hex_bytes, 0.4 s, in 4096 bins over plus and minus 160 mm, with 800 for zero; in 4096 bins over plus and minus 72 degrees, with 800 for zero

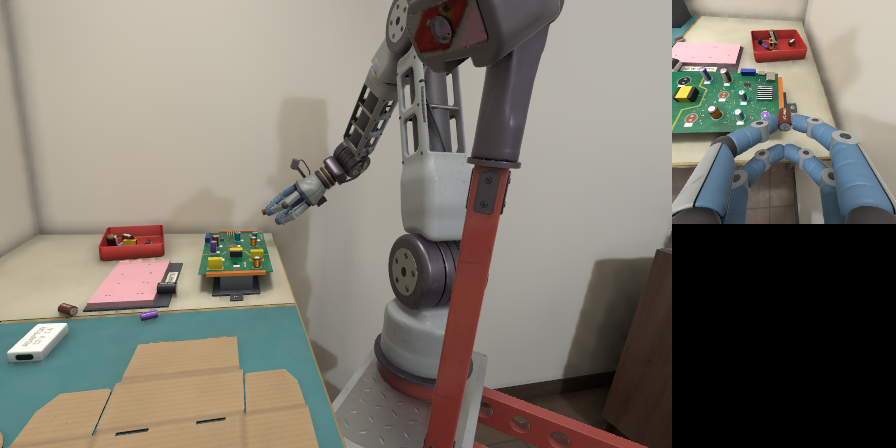R -143 240 926, -76 64 -13, -23 -8 97, 9, tips 18 -11 147, 18 14 146, -18 5 144, -18 -5 144. Base. Camera 1129, 2 26 96, 100 -8 0

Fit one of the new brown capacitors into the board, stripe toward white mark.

8C670E7B583F72E924FFF800800800800800800800800800800800800800800800
